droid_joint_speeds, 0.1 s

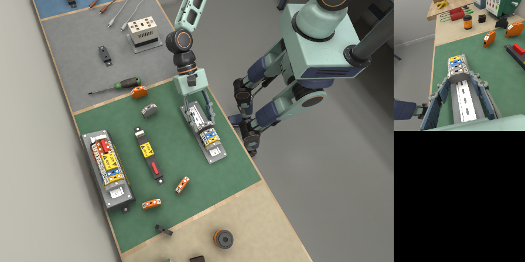R joints 41 90 67 104 -44 44 101, 414 259 56, -27 70 -66, 93 37 0, 54. Torso joints 418. Base. Camera 533 599 803, -12 -38 -92, -99 9 9

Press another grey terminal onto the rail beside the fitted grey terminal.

[0.00, 0.00, 0.00, 0.00, 0.00, 0.00, 0.00, 0.69, 0.000, 0.000, 0.000, 0.00]
